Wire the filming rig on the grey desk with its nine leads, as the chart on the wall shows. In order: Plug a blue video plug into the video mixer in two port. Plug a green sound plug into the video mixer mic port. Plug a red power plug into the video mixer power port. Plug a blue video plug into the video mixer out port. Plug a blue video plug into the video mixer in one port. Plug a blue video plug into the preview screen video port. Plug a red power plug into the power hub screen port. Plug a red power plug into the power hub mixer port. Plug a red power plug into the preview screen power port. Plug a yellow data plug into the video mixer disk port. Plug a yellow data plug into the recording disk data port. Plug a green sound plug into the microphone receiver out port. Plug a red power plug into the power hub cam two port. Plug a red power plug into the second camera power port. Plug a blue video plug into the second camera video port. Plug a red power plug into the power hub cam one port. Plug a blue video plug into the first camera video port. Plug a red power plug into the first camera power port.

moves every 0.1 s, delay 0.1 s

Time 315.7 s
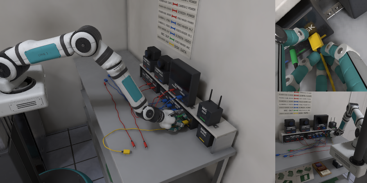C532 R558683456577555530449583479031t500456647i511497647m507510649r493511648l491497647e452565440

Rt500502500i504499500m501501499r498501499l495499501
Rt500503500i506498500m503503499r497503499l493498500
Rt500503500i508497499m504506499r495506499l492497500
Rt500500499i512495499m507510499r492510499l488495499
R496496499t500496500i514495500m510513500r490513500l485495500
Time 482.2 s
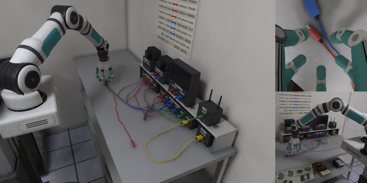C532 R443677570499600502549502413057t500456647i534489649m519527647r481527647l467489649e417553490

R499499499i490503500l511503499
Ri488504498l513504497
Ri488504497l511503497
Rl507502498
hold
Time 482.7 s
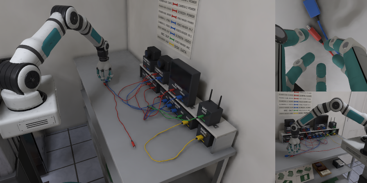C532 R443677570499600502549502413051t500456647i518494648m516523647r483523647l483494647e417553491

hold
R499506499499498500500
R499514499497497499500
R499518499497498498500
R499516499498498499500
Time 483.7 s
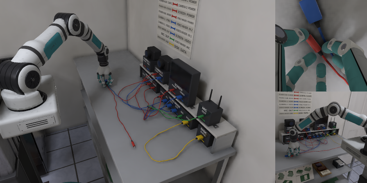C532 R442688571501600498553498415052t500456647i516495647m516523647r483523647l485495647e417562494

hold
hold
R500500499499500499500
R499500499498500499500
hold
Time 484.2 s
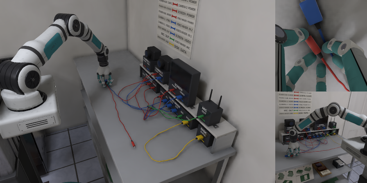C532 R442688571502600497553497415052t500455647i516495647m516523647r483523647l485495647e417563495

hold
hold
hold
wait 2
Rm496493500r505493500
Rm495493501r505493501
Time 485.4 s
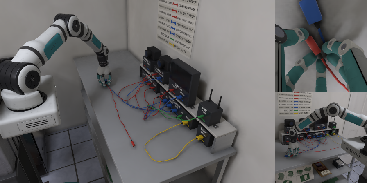C532 R442688571502600497553496415036t500455647i516495647m510514649r490513648l485495647e417563495

hold
Rr502497499
hold
Rm498498499
hold
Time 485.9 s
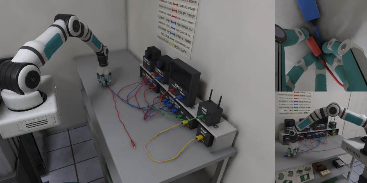C532 R442688571502600496553496415027t500456647i516495647m507508648r494507648l485495647e417564495

R500499498501500500500
R500500498505500503500
R500500497509500505500
R500500497511500506500
R500500497512500507500
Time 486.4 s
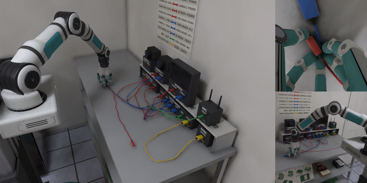C532 R442688570497600505552506415027t500456647i516495647m506508647r493507648l485495647e419560493

R500500497513500508500
R500500497515500509500m498499499
R501500496516500509500
R501500496517500509500m497499500
R501500496517500510500m498500500
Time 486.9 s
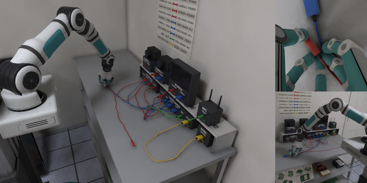C532 R442688570481593530549536420025t500456647i516495647m505506646r494507647l485495647e425555488

R501500496516500510500m499501500
R501500497517500509500m500501500
R501499497516500508500
R501499498510500505500m501502501
R501499499504500502500
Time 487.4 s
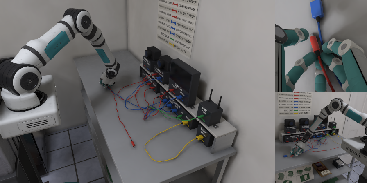C532 R443688569466577554540564434025t500456647i516495647m505505646r494507648l485495647e433556484

hold
hold
hold
Ri491503499l508503499
Ri490503498l509503498
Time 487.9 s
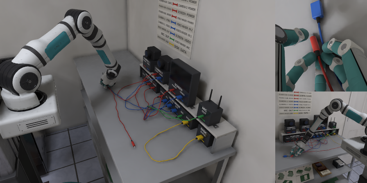C532 R443688569465576556539565435026t500456647i516495647m506505646r493508648l485495647e434557484

Ri489504497l510504497
Ri492503496l508503496
Rl513505494
Rl513506493
Rl514507492
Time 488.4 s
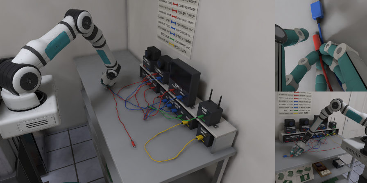C532 R443688569465576556539565436026t500456647i511495648m505506647r494509648l491496647e434557484

Rm499500500l516508489
Rl516509489
hold
Rl515510488
hold
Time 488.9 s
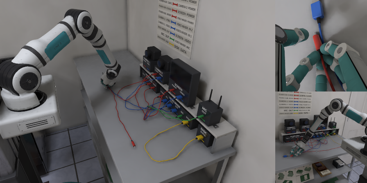C532 R443688569465576556539565436027t500456647i512495648m506507647r494509648l492497647e434557484

Rl515511488
Rm496499499
R500499499m495499499
R500498499m493499498
R500496498501501500500m492498497
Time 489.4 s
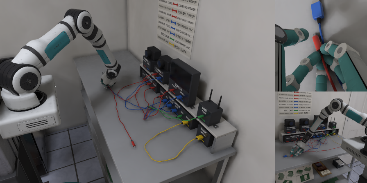C532 R443687569465576556539565436028t500456647i511496648m506507647r493510649l493498646e434556484

R500493497501502500500i488504493m491497496l515509488
R500487496501504500500i485504491m490495495l516508488
R500480494501507500500
R501475491501510501500
R502472489500513500500m499495497l507498496
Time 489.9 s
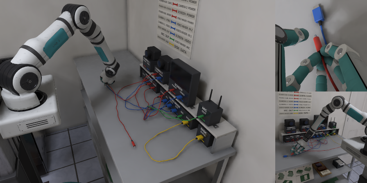C532 R444681568470574560533567433030t500456647i510498647m505509648r492512649l492500646e433551482

R503476489500512500500m499493496l510497494
R501487493500507500500m499492495l513497492
Rm498492495l516499490
Rm497492495l518502489
Rm497497498l517503489
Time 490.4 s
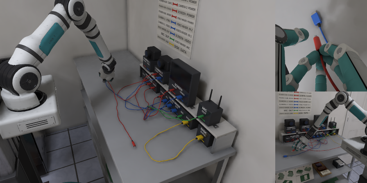C532 R445673565479574563524567429027t500456647i510496647m506506646r493509649l492495646e430541477

hold
R501497500499502499500
R506495505496507498500
R510493508494512497500
R511493509494515497500
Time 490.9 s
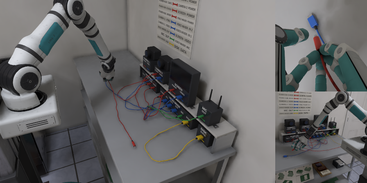C532 R447673566485577561520563425028t500456647i511496647m506507647r493509649l493495646e429540477

R511493508494515496500
R512494507495515496500
R512496507496516496500
R512497506498516495500
R513497506499515495500
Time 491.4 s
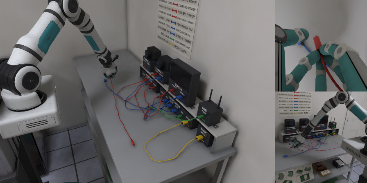C532 R455670571508583555500555417028t500456647i511496647m506507647r493509649l493495646e423538479

R512499505499515496500
R513500504499516495500
R512500504501516495500
R512499504502516495500
R513500504503515494500
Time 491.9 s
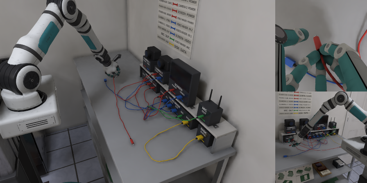C532 R463670575530582549480556419028t500456647i511496647m506507647r493509649l493495646e419541482

R513502504504515494500
R513502504505515494500
R512503502505514494500
R513503503506514494500
R513504502507514494500
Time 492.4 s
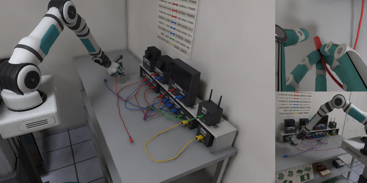C532 R471672578551574544465565432028t500456647i511497647m506507647r493509649l493496645e417547487

R513504502508513494500m498499500l504504498
R513504502508513493500l506507496
R513505502509512493500m499499499l509509494
R513506502509511493500l513509492
R513506502510511494500l514508491
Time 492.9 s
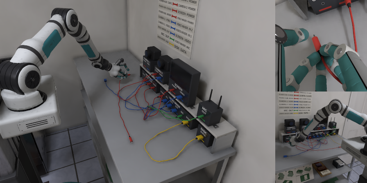C532 R479675580569560540459578453030t500456647i510497647m505509648r492511649l491499646e416557492

R513507502511511493500m499497499l516506489
R515508502512511493500
R519511504511509494500
R528516507509507495500
R531516508506505497500
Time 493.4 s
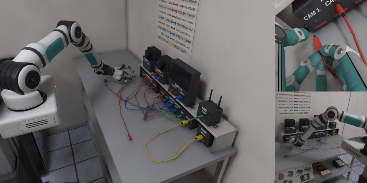C532 R489680583582544536461590478031t500456647i510498647m506510648r493512649l492500646e417572497

R524508506
R514500504
hold
hold
R499499499
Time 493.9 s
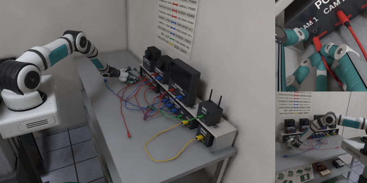C532 R498684586584542535462591483031t500456647i510498647m506510648r493512649l492500646e422583497

hold
R500498499500500501500
R502496499498501504500
R504495499497502507500
R504494500496502509500
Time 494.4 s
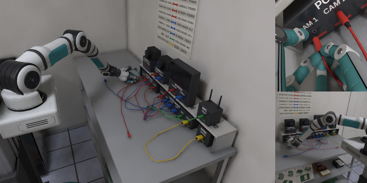C532 R499683586582546533458589482031t500456647i510498647m506510648r493512649l492500646e422583497

R503495500497501508500
R503496500
R504498499499501501500
R504499500
R504498501500500500500
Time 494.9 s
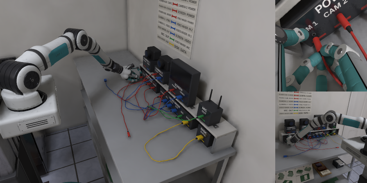C532 R501683587579554529450584479031t500456647i510498647m506510648r493512649l492500646e424581496

R505498500
R505497500
R506497501
R508498502m497494497l506495497
R509498502m498495497l509493495
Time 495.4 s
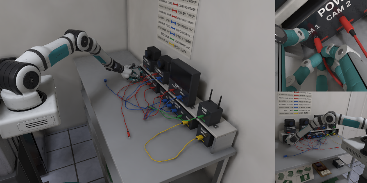C532 R503682588579555529450584478032t500456647i510500646m506511649r493513650l493502645e424582496

R510497502l512491494
R511496503m499495498l515492492
Ri490500495l518493491
R505499500i489499495
R500500497
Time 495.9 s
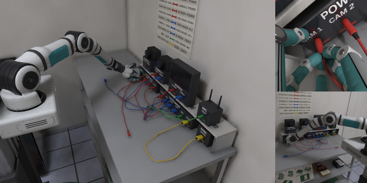C532 R504682589578555529450584478032t500456647i511502646m506513649r493511649l494499644e425584496

R497500496
R497499496
R498499497i487502493l515498491
Ri487502493m497495497
Rm496493495l515499491
Ri488502493
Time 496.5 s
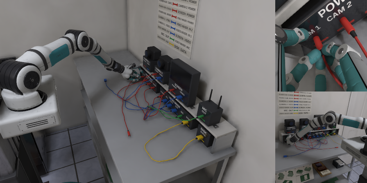C532 R503683588579554530450584479028t500456647i512498648m507509648r493507648l496493645e425582496

Rt500518500i513493498m510513498r492514499l485498501
Ri517492497m512517497l473496501
Ri518491497l469497501
Ri507497501m504506501l486500502
Ri500500502m499500502r498502500l499502502
Ri497502502l505502501
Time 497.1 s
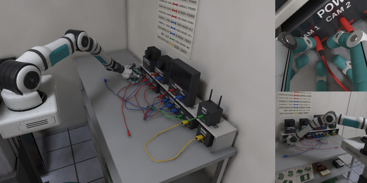C532 R503682587579554529450584479038t500473647i528490645m517524645r486521647l470490645e425582496

Rm498498500
R498498498t500497500i502500500m502502500r498503500l499499500
R496495497t500493500i506498500m504505500r496506500l494498500
R493489496t500490500i509497500m506508500r494508500l491497500
R490481495t500489500i510497500m506509500r493509500l489497500
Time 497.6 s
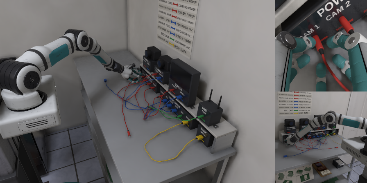C532 R502682587579554529450584479043t500470647i528491647m517524647r483523647l472491647e424581496

R484474493t500489500i511496500m507509500r493510500l489496500
R477470490r495507500
R473471488500498501500m503504500
R474478490498492503500
R477484492497487506500i501500500l499500500
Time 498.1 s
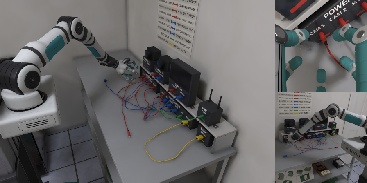C532 R492669583578554531450584478071t500456647i541486647m525535647r475535647l459486647e419564494

R478487494497485507500
R477488494498484507500
R476489495498484508500
R477489496498485508500
R477490498498485508500
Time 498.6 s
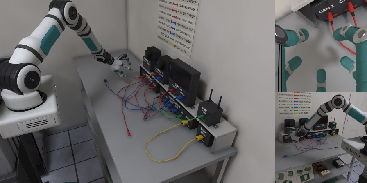C532 R479663580560565547449576460072t500456647i542486647m526536647r474536647l458486647e418546486

R477491499498484508500
R478492500497484507500
R479494501497485507500
R479495502496485507500
R479495502495485507500
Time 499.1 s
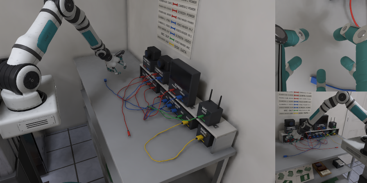C532 R466659581535574557454567441072t500456647i542486647m526536647r474536647l458486647e418537480

R480496503495485507500
R481498503494485506500
R482500504494485505500
R482501504493485504500
R484502504492485503500
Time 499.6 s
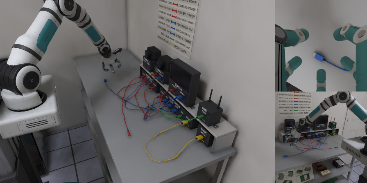C532 R454658583510583555467555423072t500456647i542486647m526536647r474536647l458486647e419537479

R485503505491485503500
R485504505491486502500
R486506504490486501500
R487507503490487500500
R489509503489488499500
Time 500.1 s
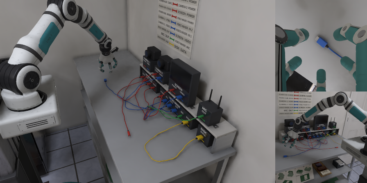C532 R446661585494592540489539408072t500456647i542486647m526536647r474536647l458486647e419543484

R490510503488488497500
R491512502488488496500
R492513501488489496500
R494514499488491495500
R495516499487491494500
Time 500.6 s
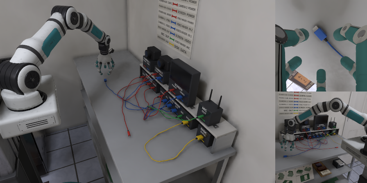C532 R441668586493598516513517402072t500456647i542486647m526536647r474536647l458486647e417555491

R496516498489493494500
R498515498
R499510498499499499500
R500504498
hold
